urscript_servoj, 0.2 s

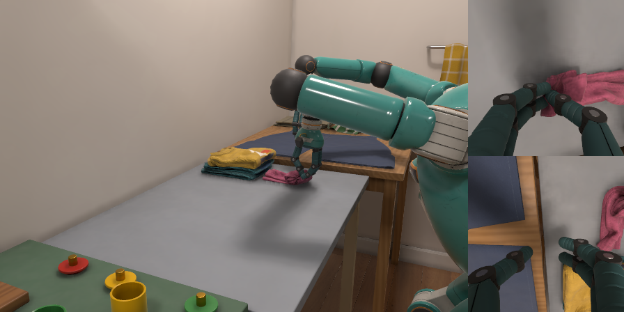R joints 126 64 -77 87 102 -95 -44, 575 -184 128, 1 0 -100, -10 100 0, 34, tips 0 -27 145, 12 25 147, -12 25 147. L joints 132 44 -90 102 -82 78 80, 483 -1 42, 9 1 -100, 99 -10 9, 0, tips 0 8 145, 12 -2 145, -12 -3 147. Torso joints 328. Base. Camera 16 1133 425, 52 -81 -26, -84 -54 -1
servoj([2.1990, 1.1251, -1.3523, 1.5257, 1.7887, -1.6619, -0.7649]) # right
rq_move(185) # right
set_thumb([0.000, -0.027, 0.145]) # right
set_index([0.012, 0.025, 0.147]) # right
set_middle([-0.012, 0.025, 0.147]) # right
servoj([2.3053, 0.7603, -1.5775, 1.7863, -1.4342, 1.3616, 1.4037]) # left
rq_move(255) # left
set_thumb([0.000, 0.008, 0.145]) # left
set_index([0.012, -0.002, 0.145]) # left
set_middle([-0.012, -0.003, 0.147]) # left
set_torso([0.328])
set_base([0.000, 0.000, 0.0000])

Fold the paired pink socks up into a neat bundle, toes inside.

set_thumb([0.000, -0.026, 0.145]) # right
servoj([2.3160, 0.7692, -1.5749, 1.8235, -1.4476, 1.3562, 1.4463]) # left
set_thumb([0.000, -0.019, 0.128]) # left
set_index([0.012, 0.018, 0.134]) # left
set_middle([-0.012, 0.020, 0.133]) # left
